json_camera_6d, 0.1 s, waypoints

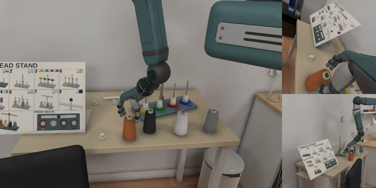R -45 87 778, -3 90 44, -76 -30 58, 56, tips 15 12 125, 24 82 126, 7 82 125. Base. Camera 1309, 3 -90 -44
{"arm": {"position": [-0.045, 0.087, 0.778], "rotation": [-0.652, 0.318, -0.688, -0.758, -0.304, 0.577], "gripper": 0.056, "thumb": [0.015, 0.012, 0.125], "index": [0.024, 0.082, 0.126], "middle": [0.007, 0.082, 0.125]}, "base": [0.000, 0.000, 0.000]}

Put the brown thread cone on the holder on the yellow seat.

{"arm": {"position": [-0.046, 0.101, 0.785], "rotation": [-0.652, 0.318, -0.689, -0.758, -0.306, 0.576], "gripper": 0.046, "thumb": [0.016, 0.017, 0.125], "index": [0.024, 0.078, 0.126], "middle": [0.007, 0.078, 0.125]}, "base": [0.000, 0.000, 0.000]}
